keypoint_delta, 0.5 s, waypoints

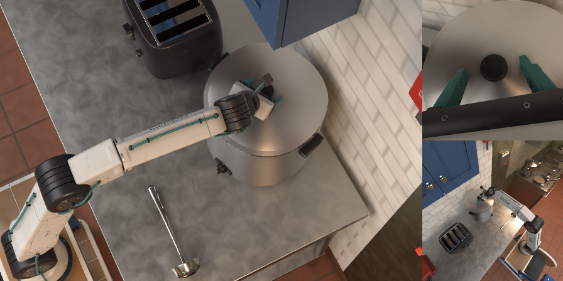R 106 1715 779, 39 72 57, 83 0 -56, 80. Camera 2069, -2 94 35, 100 2 0

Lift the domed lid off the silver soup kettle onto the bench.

R506512508540499474461499527
